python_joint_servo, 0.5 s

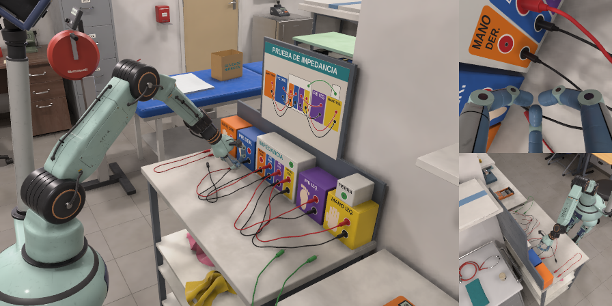R joints -23 37 90 114 -27 82, 639 184 923, 60 -14 -79, -79 2 -61, 9, tips 0 -12 133, 11 6 133, -11 7 132. Torso joints 258. Camera -59 -963 1677, 44 77 -47, 87 -49 1
arm.servo_j([-0.409, 0.648, 1.569, 1.994, -0.475, 1.425])
arm.gripper.move(0.009)
arm.move_thumb(0.000, -0.012, 0.133)
arm.move_index(0.011, 0.006, 0.133)
arm.move_middle(-0.011, 0.007, 0.132)
torso.move(0.258)

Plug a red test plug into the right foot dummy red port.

arm.servo_j([-0.531, 0.776, 1.348, 2.313, -0.670, 1.461])
arm.gripper.move(0.000)
arm.move_thumb(0.000, -0.008, 0.130)
arm.move_index(0.005, 0.002, 0.129)
arm.move_middle(-0.006, 0.003, 0.128)
